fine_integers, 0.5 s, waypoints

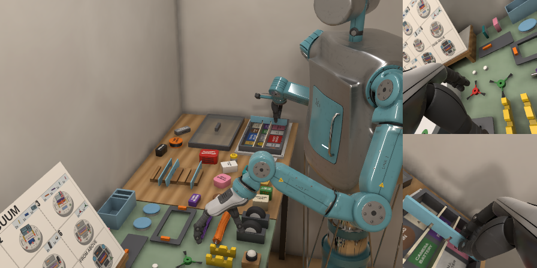R 62 -573 839, 2 -7 -100, -52 -85 4, 0, tips 15 39 124, 24 53 126, 7 54 125. L 524 239 907, 0 0 -100, -100 0 0, 96, tips 15 12 123, 21 -106 124, 4 -106 125. Base. Camera 758 1203 1668, -18 -89 -43, -98 21 -3
6227,-57349,83932,29665,-8403,635,0,1504,3865,12427,2360,5258,12576,685,5389,12467,52362,23873,90690,-22217,22211,-4,9600,1516,1196,12310,2120,-10564,12425,409,-10617,12530,0,0,0

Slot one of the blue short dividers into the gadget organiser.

6155,-57138,83553,29674,-8271,774,0,1603,4765,12127,2213,4652,12354,585,5090,12368,52352,23854,90657,-22213,22216,-4,9600,1516,1193,12311,2122,-10561,12426,409,-10614,12531,-4,9,0
